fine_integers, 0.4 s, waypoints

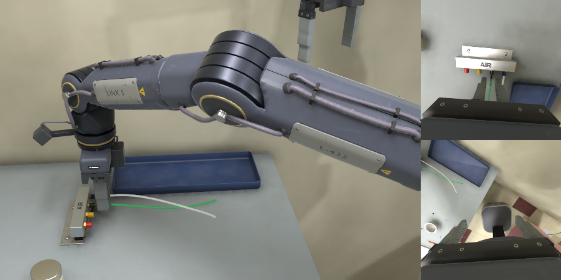R 442 59 313, 0 0 -100, 0 -100 0, 110. L 644 404 42, 0 0 -100, 81 -58 0, 20. Camera -29 744 594, 64 -58 -50, -66 -75 1
44184,5933,31270,31397,7,-35,11000,64415,40383,4173,-27953,-14328,26,1966

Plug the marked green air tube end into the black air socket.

44174,5932,31276,31407,7,-18,11000,63773,39333,10363,-27957,-14332,26,1966
